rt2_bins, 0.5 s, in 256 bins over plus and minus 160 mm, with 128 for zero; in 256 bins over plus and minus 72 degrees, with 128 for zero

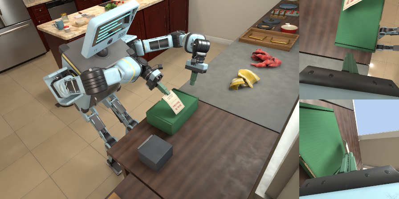R 529 73 176, 86 -1 -51, 51 1 86, 0. L 563 260 142, 1 -37 -93, -100 1 -2, 0. Base. Camera 1038 -546 803, -56 53 -64, 75 66 -10

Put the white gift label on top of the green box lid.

0 127 150 129 128 128 128 255 128 128 128 128 128 128 255 128 128 128
